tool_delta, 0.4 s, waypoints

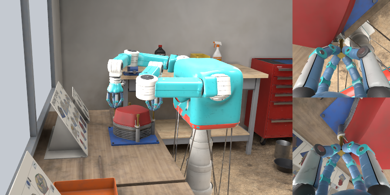R -153 490 1616, -1 100 -1, 31 -1 -95, 8, tips 0 -11 123, 11 0 123, 0 11 123, -11 0 123. L 54 490 1589, -1 100 1, -20 -1 98, 9, tips 0 11 123, 11 0 124, 0 -11 123, -11 0 123. Base. Camera 1469, 1 26 96, 100 -3 0

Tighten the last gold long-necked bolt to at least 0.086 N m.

R502499500501501602492t500512493i484500491m500483489r519500489 L500499500500500601491t500488493i481500489m500518490r517500490 B500500500
